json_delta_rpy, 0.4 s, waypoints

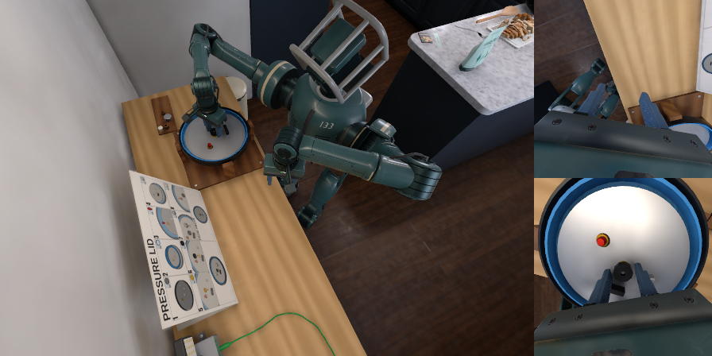R 347 -271 124, 0 0 -100, 16 -99 0, 40. L 371 79 194, 0 0 -100, 58 -82 0, 60. Base. Camera 685 273 901, -37 -30 -88, -67 74 3

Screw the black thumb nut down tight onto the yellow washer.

{"right": {"position": {"x": 0.0, "y": -0.1, "z": -0.3}, "rotation": {"roll": 0.0, "pitch": 0.0, "yaw": -0.3}, "grip": 0.00}, "left": {"position": {"x": 0.3, "y": 0.0, "z": 0.2}, "rotation": {"roll": 0.0, "pitch": 0.1, "yaw": -0.6}}, "base": {"forward": 0.2, "left": -0.3, "turn_left": 0.0}}
